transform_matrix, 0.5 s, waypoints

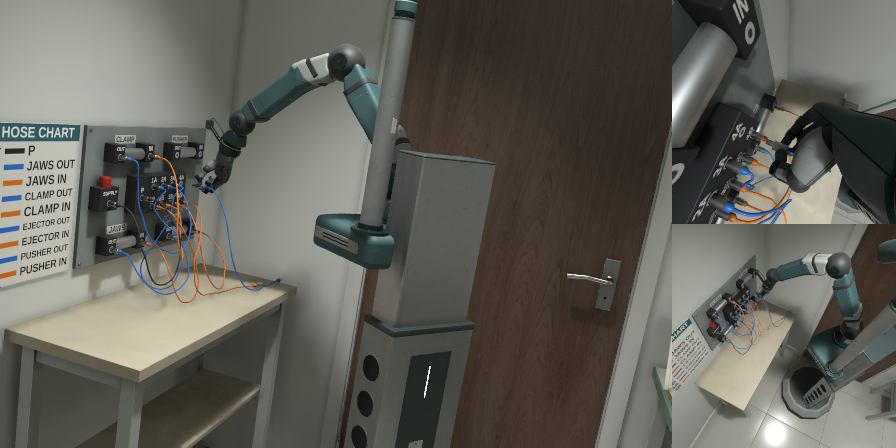R 563 324 295, 6 71 -70, 42 -66 -63, 0, tips 18 34 106, 19 57 108, 6 37 72. Base. Camera -1251 1144 602, 79 -58 -18, -56 -81 15
matrix: 0.906 0.419 0.056 0.563 0.259 -0.656 0.709 0.324 0.334 -0.627 -0.703 0.295; gripper: 0.000; thumb: 0.018 0.034 0.106; index: 0.019 0.057 0.108; middle: 0.006 0.037 0.072
base: 0.000 0.000 0.000

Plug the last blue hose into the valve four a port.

matrix: 0.896 0.442 0.047 0.590 0.283 -0.648 0.707 0.343 0.343 -0.620 -0.705 0.292; thumb: 0.020 0.048 0.099; index: 0.022 0.044 0.100
